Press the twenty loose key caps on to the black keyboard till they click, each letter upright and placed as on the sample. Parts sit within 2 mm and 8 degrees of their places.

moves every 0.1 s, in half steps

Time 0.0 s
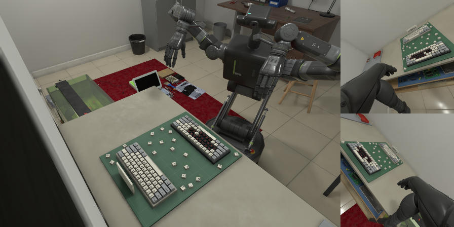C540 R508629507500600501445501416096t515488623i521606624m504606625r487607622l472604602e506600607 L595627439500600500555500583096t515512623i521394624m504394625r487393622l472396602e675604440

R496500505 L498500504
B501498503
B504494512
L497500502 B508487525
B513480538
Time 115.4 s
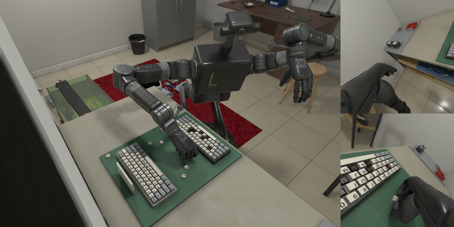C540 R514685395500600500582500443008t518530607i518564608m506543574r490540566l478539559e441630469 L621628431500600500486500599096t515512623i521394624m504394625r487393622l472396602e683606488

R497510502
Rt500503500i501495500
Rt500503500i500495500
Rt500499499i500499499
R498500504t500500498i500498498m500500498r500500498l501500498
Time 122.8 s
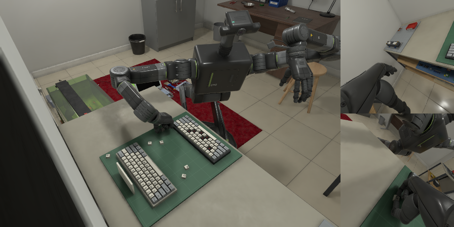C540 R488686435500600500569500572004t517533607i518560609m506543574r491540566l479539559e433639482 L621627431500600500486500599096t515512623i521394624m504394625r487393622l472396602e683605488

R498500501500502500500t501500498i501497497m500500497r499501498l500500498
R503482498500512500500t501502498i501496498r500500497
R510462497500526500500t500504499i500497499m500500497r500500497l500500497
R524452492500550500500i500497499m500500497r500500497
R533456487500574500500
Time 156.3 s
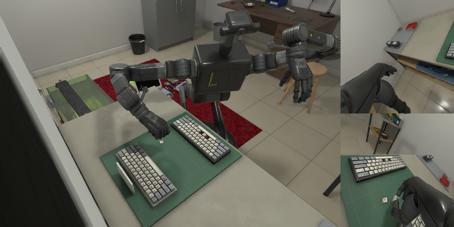C540 R489669412501600506596501472004t518532607i518559609m506544569r490541562l479540556e432636486 L621628431500600500486500599096t515512623i521394624m504394625r487393622l472396602e684605488

R631502541502422499500
R631504541500422497500e558442398
R633506542502422499500e572444387
R629512540502422499500e584448386
R621528541502426499500e591462388
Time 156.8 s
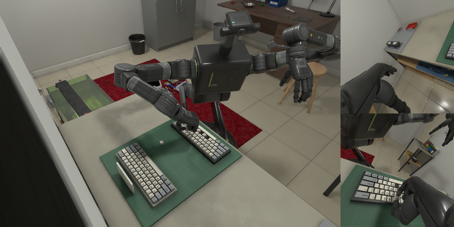C540 R520670421496600507593501536004t518532607i518559609m506544569r490541562l479540556e443626466 L621627431500600500486500599096t515512623i521394624m504394625r487393622l472396602e683605488

R605542536500436497500
R574544524500456497500
R545536516500472497500
R516522508
hold
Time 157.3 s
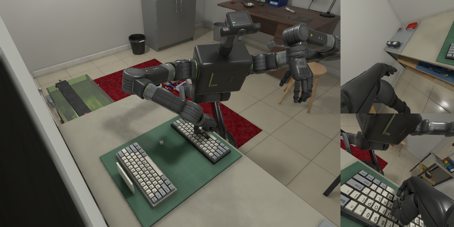C540 R534678425496600506579500561004t518532607i518559609m506544569r490541562l479540556e455625452 L621627431500600500486500599096t515512623i521394624m504394625r487393622l472396602e683605488

hold
hold
R498502501500500500500
R498504501500498500500
R498510501503496500500
R497514502503494500500
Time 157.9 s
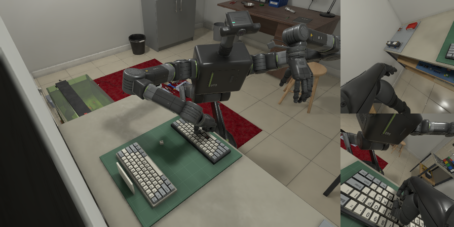C540 R534679425496600506579500562004t518532607i518559609m506544569r490541562l479540556e456625451 L621627431500600500486500599096t515512623i521394624m504394625r487393622l472396602e683605488

R497512502
hold
R498502501
Rt500501499i501498498
Rt499500500i500499500
R497502502t500499500i500501500
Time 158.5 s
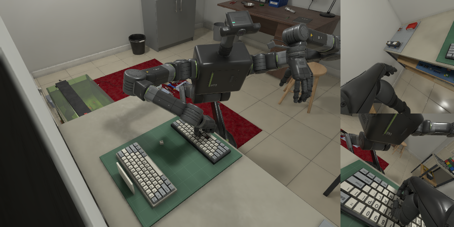C540 R535680425495600507578499563004t518532607i518559609m506544569r490541562l479540556e456626451 L621627431500600500486500599096t515512623i521394624m504394625r487393622l472396602e683605488

Rt500498500i499502500
Rt500497500i499503500
Rt500499500i499504500m500500501r500500501l500500501
R497500502497500500500t500502499i500502499m500500502r500500502l500500502
R497496500495500496500m500500502
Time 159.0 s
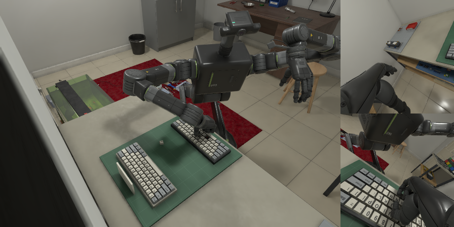C540 R534680425495600507578499563008t518530607i518563609m506543570r490541563l478540557e456626451 L621627431500600500486500599096t515512623i521394624m504394625r487393622l472396602e683605488

R499492498491500494500m500500502r500500502
R499494498490500493500m500500502l500499501
R500498500491500494500t500504500i501495500m500500503r500499502l501499502
R498502501496500495500r500499502
R498504501t500504500i500495500
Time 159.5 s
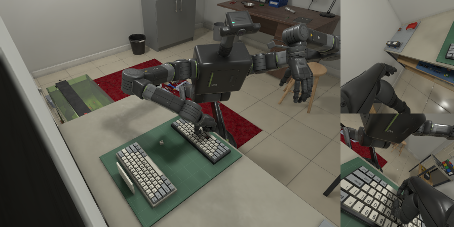C540 R535679424500600500578500563002t518534606i519559608m506543573r490540566l479539559e454626453 L621627431500600500486500599096t515512623i521394624m504394625r487393622l472396602e683605488

R497508502i500495500
R497514502i500495500e519496483
R497522502t500502500i501495500e521496481
R497522502t500502500i501496500
R496522501t500503500
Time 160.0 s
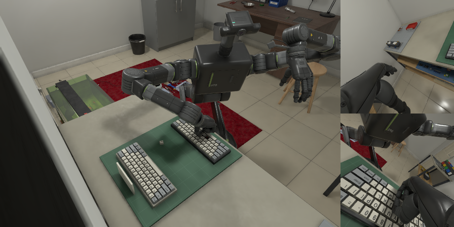C540 R535681424500600500578500563000t518537606i519553607m506543574r490540566l479539559e454626453 L621627432500600500486500599096t515512623i521394624m504394625r487393622l472396602e683605488

hold
R493518500t500503501
Rt500503501
R493516500t500497501i499507501
R493502500t500489501i498514501
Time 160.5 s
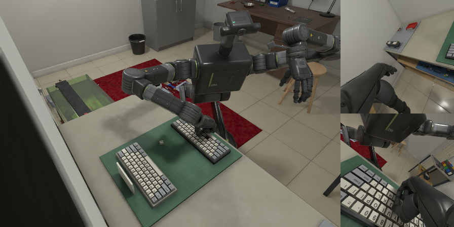C540 R535681424500600500578500563000t518540605i520553606m506543574r490540566l479539559e454626452 L621627431500600500486500599096t515512623i521394624m504394625r487393622l472396602e683605488

R491486502t500487501i497515501
R483480501500504500500t500486503i497515503
R469484499500508500500t500496501i499504501
R436494491500516500500t500501500i500497500
R407498483500522500500t500504500e467508533
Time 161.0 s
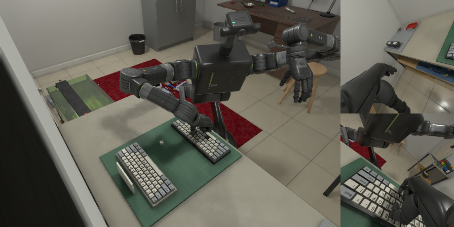C540 R530678423500600501581500559013t518527607i517567608m506543574r490540566l479539559e450627456 L621627431500600500486500599096t515512623i521394624m504394625r487393622l472396602e683605488

R387500478500528500500e461510545
R383502476498528501500i500498500e465512544
R382502477498528501500i500499500e469516539
R383504478500528500500t500500499e475516534
R391508480500526500500e482514526
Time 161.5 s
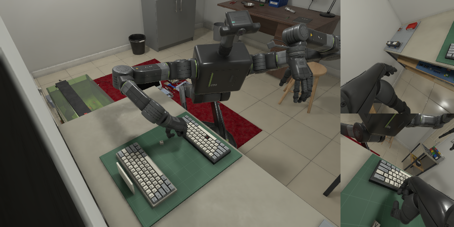C540 R502678417500600500592500539008t518530607i518564608m506543574r490540566l479539559e439632471 L621627432500600500486500599096t515512623i521394624m504394625r487393622l472396602e683605488

R405510481500524500500e491510517
R430512488501518502500
R457510493500510503500
R480506497500504503500
R493504500
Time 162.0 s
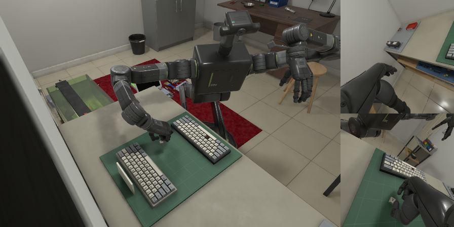C540 R488680414500600500596500527008t518530606i518564608m506543574r490540566l479539559e436635477 L621627431500600500486500599096t515512623i521394624m504394625r487393622l472396602e683605488

hold
hold
R498518501499500498500
R500532500
R500536500
R498528501t500502500i500497500
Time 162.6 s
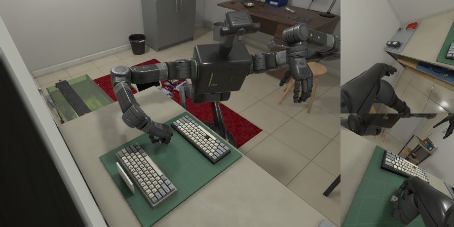C540 R488684414500600500596500526008t518530606i518564608m506543574r490540566l479539559e436636477 L621627431500600500486500599096t515512623i521394624m504394625r487393622l472396602e683605488

R500518503t500504500i501495500
R498512504t500504500i501495500
Rt500503500i501495500
Rt500498500i500499499
Rt500500499i500497498m500500499r500500498l500500499
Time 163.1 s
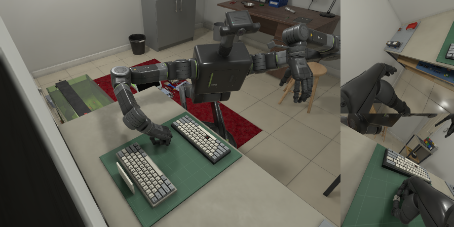C540 R488686414500600500596500527004t517532607i518560609m506543574r490540566l479539559e435636477 L621627431500600500486500599096t515512623i521394624m504394625r487393622l472396602e683605488

R498500501500502500500i500498498m500500497r500500497l500500497
R506482501500512500500t500503499r500500497
R515464503500526500500m500500497r500500497l500500498
R534454505500552500500i500498500m500500497r500501498l500501498
R548460506500576500500r500501498
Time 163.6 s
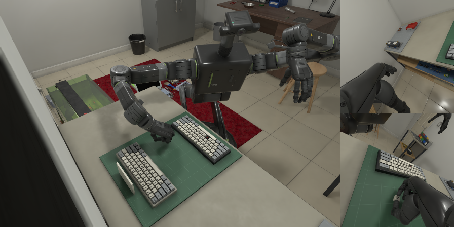C540 R491681414500600500599500510004t517533606i518560608m506543570r490540562l479540556e434637480 L621627431500600500486500599096t515512623i521394624m504394625r487393622l472396602e683605488

R558474506500592500500
R558486506499596498500
R558496506499592498500
R555498506499588498500e506482485
R554500504500586497500e513468468 Le508516497
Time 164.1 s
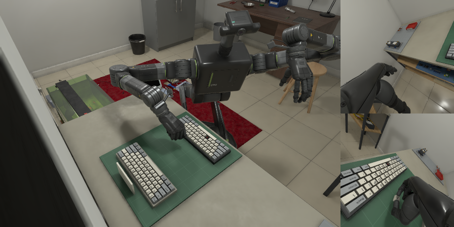C540 R505677415499600500580501440004t517533606i518560608m506543568r490541561l478540555e432639487 L621627431500600500486500599096t515512623i521394624m504394625r487393622l472396602e683605488

R550500507500584497500
R549504505500582500500
R551502504500584500500
R554500504499588498500
R556500505499592498500
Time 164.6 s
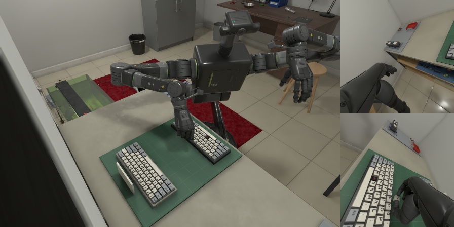C540 R518677416500600501524501403004t517533606i518560608m506543568r490541561l478540555e438629475 L621627431500600500486500599096t515512623i521394624m504394625r487393622l472396602e683605488

R559500505499598498500e626406359
R564502504500602500500e655408357
R562502506500604500500e673418374
R560504507500596500500
R555506506500588500500e656460421
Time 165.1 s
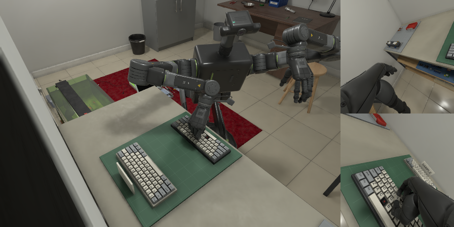C540 R533677416500600500446500416004t517533606i518560608m506543568r490541561l478540555e468611448 L621627431500600500486500599096t515512623i521394624m504394625r487393622l472396602e683605488

R539508505500566500500e624476448
R525506503499544498500e591474474
R510504503499522498500
R501502502499510498500
hold
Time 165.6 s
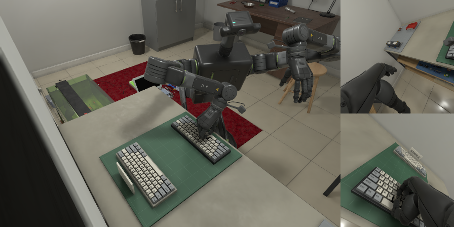C540 R540678417500600500421500439004t517533606i518560608m506543568r490541561l478540555e483606442 L621627431500600500486500599096t515512623i521394624m504394625r487393622l472396602e683605488

hold
R498502501
R498504501
R500512503498498501500
R500516503497498502500
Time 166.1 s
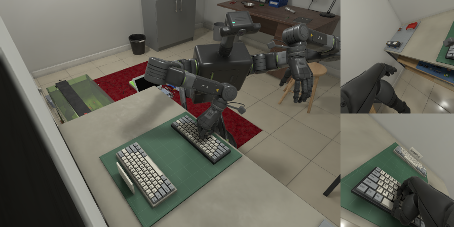C540 R540679417500600499421499439004t517533606i518560608m506543568r490541561l478540555e483606442 L621627431500600500486500599096t515512623i521394624m504394625r487393622l472396602e683605488

R500516503t500501499i500497498
R497508502498500501500
R497504502
R497502502i500498499
Rt500501500i500499500
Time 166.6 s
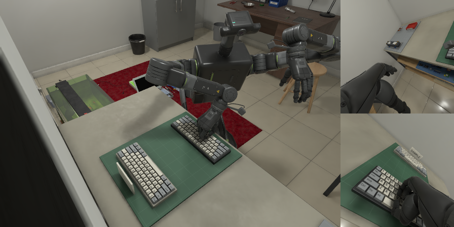C540 R540680417499600498421498439004t517533606i518560608m506543568r490541561l478540555e485607441 L621627431500600500486500599096t515512623i521394624m504394625r487393622l472396602e683605488

R497500502t500499500i500501500
R495496504t500498500i500502500
R494494505502500499500
R493494508503500498500t500499500i500502500m500500503r500500502l500500502
R495498506503500498500t500504500i500495500m500500506r500499505l500499505
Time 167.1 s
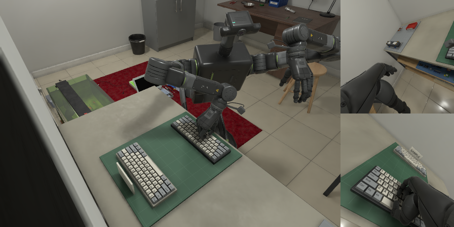C540 R539679418500600500421499439007t517531606i518562608m506543570r490541562l478540556e483607441 L621627431500600500486500599096t515512623i521394624m504394625r487393622l472396602e683605488

Rt500505500
R497504502i501494500
R496506501t500503500i501494499
R496510501i501494499
R497520502t500502500
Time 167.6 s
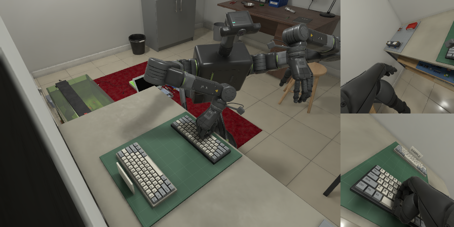C540 R539680418500600500421500439000t517537606i519552608m506543574r490540566l478539560e483607441 L621627431500600500486500599096t515512623i521394624m504394625r487393622l472396602e683605488

R497526502t500502500
R498522504t500503500
Rt500503501
hold
Rt500503501
Rt500499501i499504502
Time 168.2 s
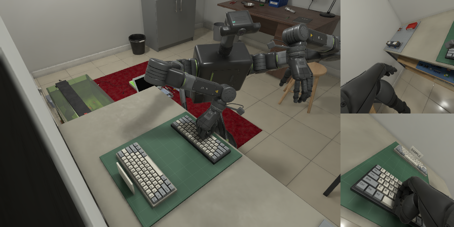C540 R539681418500600499421499439000t517539605i519552606m506543574r490540566l478539560e483608441 L621627432500600500486500599096t515512623i521394624m504394625r487393622l472396602e683605487

R495508504t500491503i498512502
R495490504t500492502i498511502
R496462501t501489502i498514503e516474508
R496436501t500487501i498515501e518446524
R498416504t499488501i498512500e521436531
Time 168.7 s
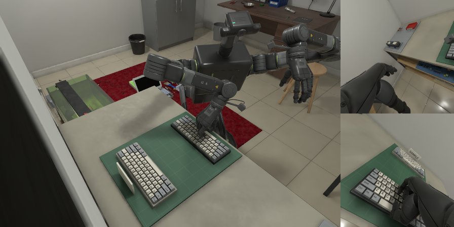C540 R539673418500600500421500439016t518526607i517570608m506543574r490540566l478539560e483603444 L621627431500600500486500599096t515512623i521394624m504394625r487393622l472396602e683605487

R499410506t498488502i499511500e515446529
R497406502t496486508i498512508e514460525
R496410501t497486513i499510513e513468520
R496412501t499491510e516470518
R497420502i500504506e520474513
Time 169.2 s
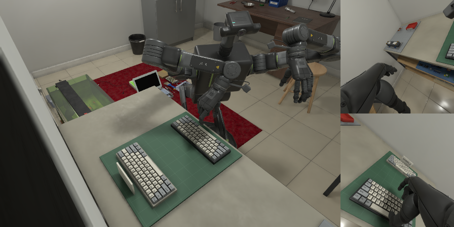C540 R539651418500600500421500439043t514507620i515586621m506543574r490540566l478539560e481593453 L621627431500600500486500599096t515512623i521394624m504394625r487393622l472396602e683605488

R498440504t500500501e523478507
R497462502t500500501i500502501
R498484501t500499501
hold
Rt501499500
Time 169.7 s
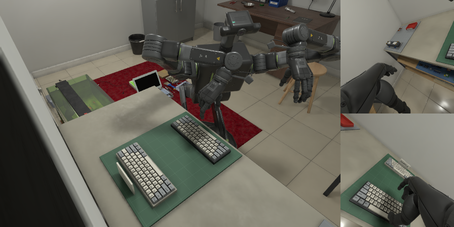C540 R539644418500600500421500439045t514506621i515588622m506543574r490540566l478539560e481590455 L621627431500600500486500599096t515512623i521394624m504394625r487393622l472396602e683605488

R497502502
hold
hold
Rt499500500
hold
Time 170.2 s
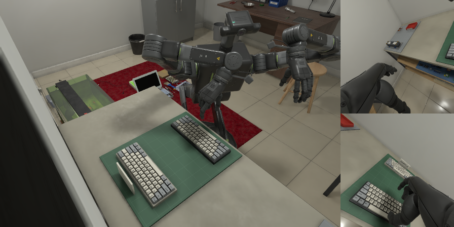C540 R539644418500600500421500439045t515506621i515588622m506543574r490540566l478539560e481590455 L621627431500600500486500599096t515512623i521394624m504394625r487393622l472396602e683605488

hold
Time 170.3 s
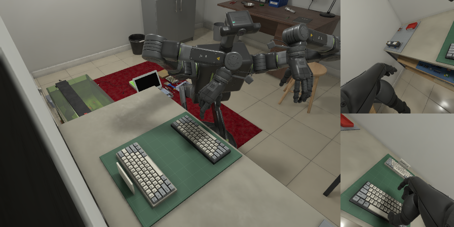C540 R539644418500600500421500439045t515506621i515588622m506543574r490540566l478539560e481590455 L621627431500600500486500599096t515512623i521394624m504394625r487393622l472396602e683605488

Rt499500500
done
